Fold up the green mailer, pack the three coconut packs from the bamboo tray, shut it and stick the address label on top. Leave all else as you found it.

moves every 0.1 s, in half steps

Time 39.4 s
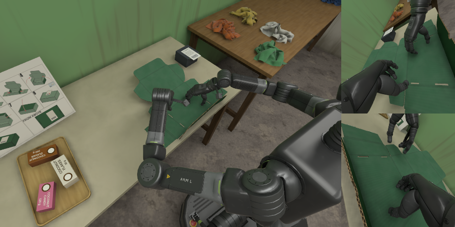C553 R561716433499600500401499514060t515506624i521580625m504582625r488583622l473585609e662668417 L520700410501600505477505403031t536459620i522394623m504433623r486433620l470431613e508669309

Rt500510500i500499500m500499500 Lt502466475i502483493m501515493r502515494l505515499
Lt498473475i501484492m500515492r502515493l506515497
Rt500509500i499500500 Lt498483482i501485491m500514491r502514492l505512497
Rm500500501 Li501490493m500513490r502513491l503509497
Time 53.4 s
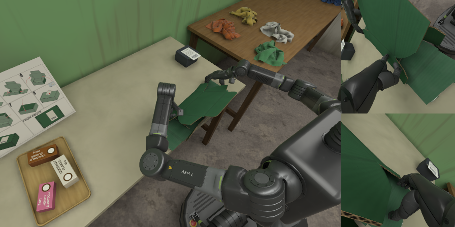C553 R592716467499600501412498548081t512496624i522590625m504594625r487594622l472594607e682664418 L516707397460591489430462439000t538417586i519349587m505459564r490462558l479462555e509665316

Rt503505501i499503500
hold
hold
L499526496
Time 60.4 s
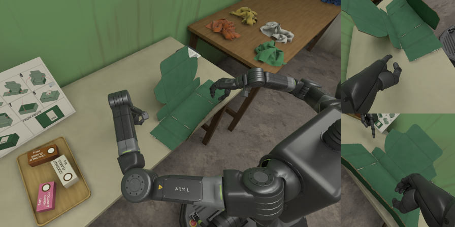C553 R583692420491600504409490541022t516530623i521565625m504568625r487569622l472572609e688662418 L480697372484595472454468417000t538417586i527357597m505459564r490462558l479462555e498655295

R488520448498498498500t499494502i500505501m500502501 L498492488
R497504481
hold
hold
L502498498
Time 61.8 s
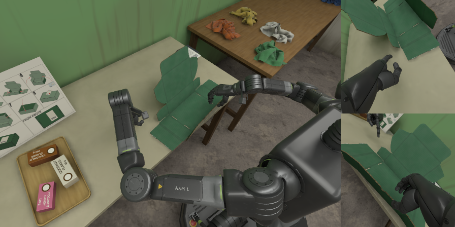C553 R582697416492600504409491540029t515525625i521569625m504569626r487569622l472572609e685667416 L480697371483594470454466418000t538417586i527357597m505459564r490462558l479462555e498654295

R502536498
R502536500
R500532500
R502520498
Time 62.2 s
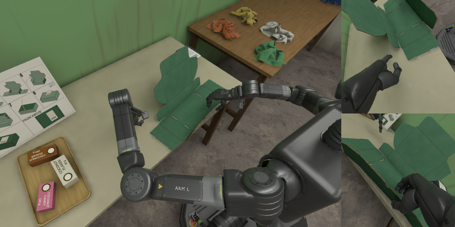C553 R582705416492600503409491540029t515525625i521569625m504569626r487569622l472572609e686670414 L480697371483594470454466418000t538417586i527357597m505459564r490462558l479462555e498654295

hold
hold
Rt500504500i500497500m500496500r500497500l500497500
Rt500507500i500495500m500494500r500494500l500495500
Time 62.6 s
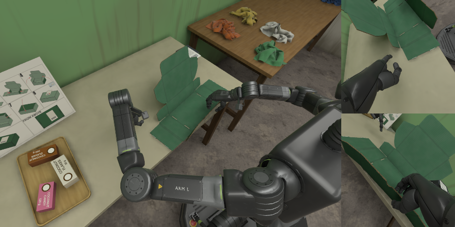C553 R582706416492600504409491540025t515527625i521567625m504567626r487567622l472570609e687670414 L480697371483594470454466418000t538417586i527357597m505459564r490462558l479462555e498654295

Ri500495500m500494500l500495500
Rt500505500i500495500m500494500r500494500l500495500
Rt500505500i500495500m500494500r500494500l500495500
Rt500505500i500495500m500494500r500494500l500495500
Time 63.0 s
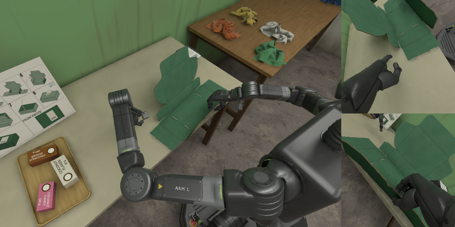C553 R582706416492600504409491540010t515534625i521561626m504559626r487559622l472563609e687670414 L480697371483594470454466418000t538417586i527357597m505459564r490462558l479462555e498654295

Rt500505500i500495500m500494499r500494500l500495500
Rt500506500i500494500m500493499r500494500l500495500
Rt500506500i500494500r500494500l500495500
Rt500503500i500494500l500495500
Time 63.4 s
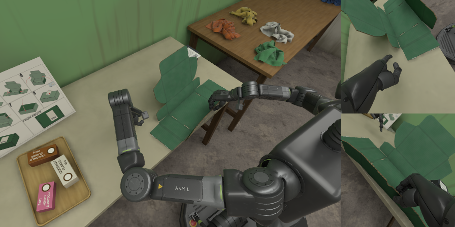C553 R582706416492600504409491540001t515538626i521556626m504552625r487552622l472557609e687670414 L480697371483594470454466418000t538417586i527357597m505459564r490462558l479462555e498654295

Rt502517493i499491496m500497498r500496499l500493500
Rt504533484i499484492m501493496
Rt506543474i498478487m501490494r500498500
Rt505540476i498476488
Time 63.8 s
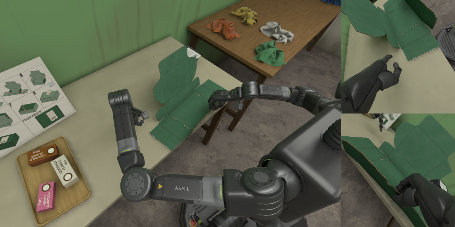C553 R582706416492600504409491540000t517542624i522556626m505552625r487549622l472551609e687670414 L480697371483594470454466418000t538417586i527357597m505459564r490462558l479462555e498654295

Rm500489494r500499500l501499500
Ri497475488
hold
hold
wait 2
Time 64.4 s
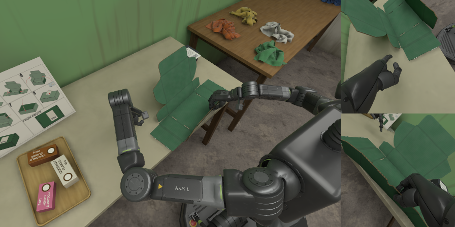C553 R582706416491600504409491540000t516542624i521556626m501551624r487549622l473550609e687670413 L480697371483594470454466418000t538417586i527357597m505459564r490462558l479462555e498654295

R502504500
R502512500
R502520498
R502526498t504538477i498475487m503489494r501494497
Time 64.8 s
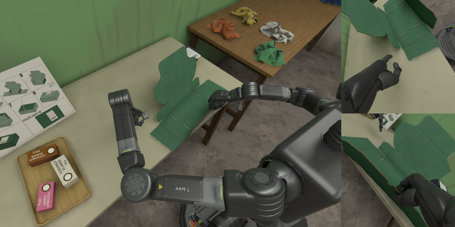C553 R582706416490599504409489540000t516542624i521555626m501551624r487548622l473550609e687671413 L480697371483594470454466418000t538417586i527357597m505459564r490462558l479462555e498654296

R502526500t506539476i498476488m503490495
R502526500
hold
hold
R502528498 L507522533493510503500
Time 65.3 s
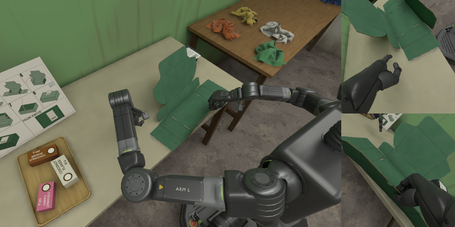C553 R582706416490599505409489540000t516542624i521555626m502551624r487547621l473550609e687671413 L480697371483594470454465418000t538417586i527357597m505459564r490462558l479462555e498655296

L515544561489520506500
R502526500 L530548573489520506500
R502524500 L539542566491514507500
L547534553493512505500e520506554
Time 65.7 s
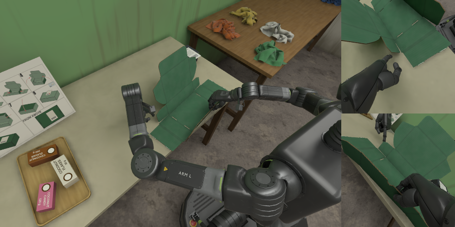C553 R582706416490599504409489540000t516542624i521555626m502551624r487547621l473550609e687671413 L487707385475590465445457428000t538417586i527357597m505459564r490462558l479462555e503657312

L545524535493508505500e515504533
L540504500493500507500
R502522498 L539490467491494507500
L541486456493486505500i501500500
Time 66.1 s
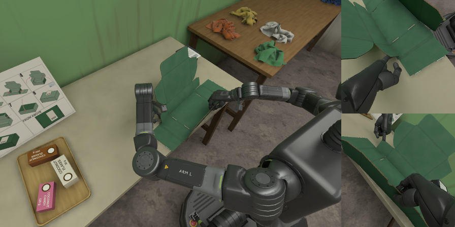C553 R582706416490599504409489540000t516542624i521555626m502551624r487547621l473550609e687671413 L496707383471587460448450430000t538417586i526357597m505459564r490462558l479462555e504658313

L546486460498480502500
L553488470500476500500i502500500
L558490478500474500500i502500500
L561494487500476498500
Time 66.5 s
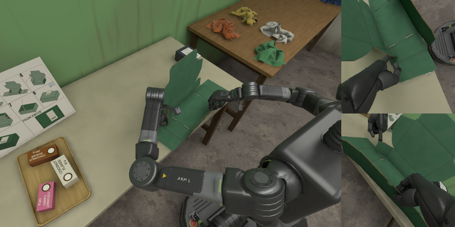C553 R582706416490599504409489540000t516542624i521555626m502551624r487547621l473550609e687671413 L508705377478587455462450422000t538417586i527357597m505459564r490462558l479462555e502660306

L562496493500478498500
L559500511498486500500
L556504531
L550508546i501499499
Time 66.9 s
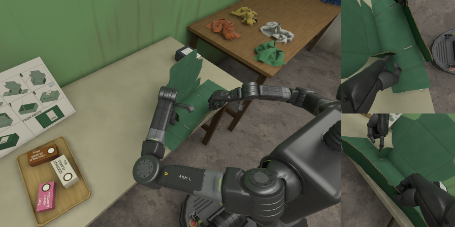C553 R582706416490599504409489540000t516542624i521555626m502551624r487547621l473550609e687671413 L521706380482586453469450419000t538417586i527357597m505459564r490462558l479462555e505663308

R502524498 L538510554
L521510562i499498499
L509510562
L502508539i498498498
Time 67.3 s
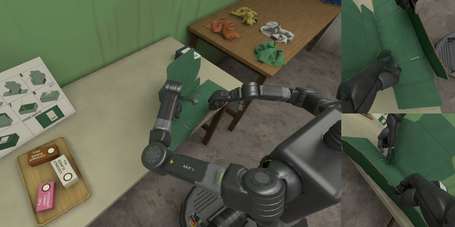C553 R582706416490599504409489540000t516542624i521555626m502551624r487547621l473550609e687671413 L525708392482586453469449420000t538417586i527357598m505459564r490462558l479462555e510664320

Li498495494
hold
Li500495493
Li502496493
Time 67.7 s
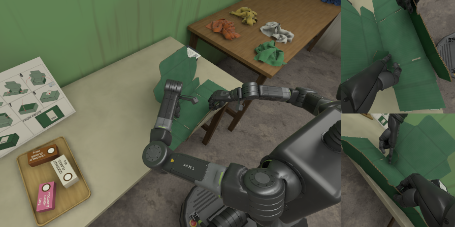C553 R582706416490599504409489540000t516542624i521555626m502551624r487547621l473550609e687671413 L525708392482586453469450420000t538417586i526352592m505459564r490462558l479462555e511664322

Li503496493
L498498502i504496493
hold
L498498500i501496494
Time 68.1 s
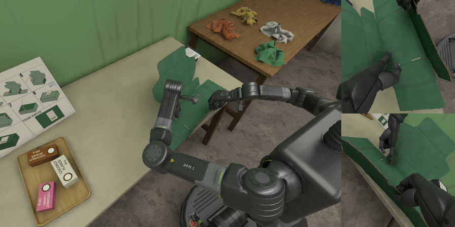C553 R582706416490599504409489540000t516542624i521555626m502551624r487547621l473550609e687671413 L525708393482586453469450420000t538417586i530349587m505459564r490462558l479462555e511663322

Li498499498
Li495502504
L498500502i492510513
L494502485500498500500i492511514
